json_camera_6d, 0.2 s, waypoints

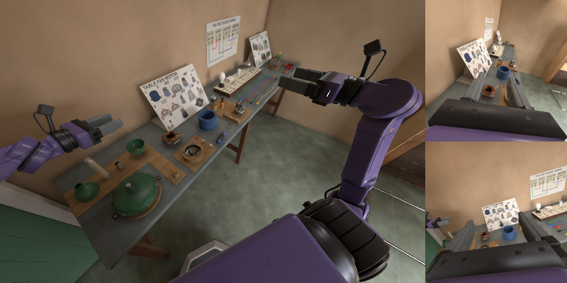R 232 -189 416, -71 -48 52, 71 -48 51, 94. L -347 -72 493, 48 -51 71, 87 37 -33, 50. Base. Camera 1432, 0 -66 -75
{"right": {"position": [0.232, -0.189, 0.416], "rotation": [-0.003, -0.729, -0.684, 0.708, -0.484, 0.513], "gripper": 0.094}, "left": {"position": [-0.347, -0.072, 0.493], "rotation": [0.100, -0.779, -0.619, 0.870, 0.371, -0.326], "gripper": 0.050}, "base": [0.000, 0.000, 0.000]}

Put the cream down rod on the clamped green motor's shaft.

{"right": {"position": [0.232, -0.189, 0.416], "rotation": [-0.003, -0.729, -0.684, 0.708, -0.484, 0.513], "gripper": 0.094}, "left": {"position": [-0.374, -0.071, 0.507], "rotation": [0.050, -0.841, -0.539, 0.945, 0.215, -0.247], "gripper": 0.050}, "base": [0.000, 0.000, 0.000]}
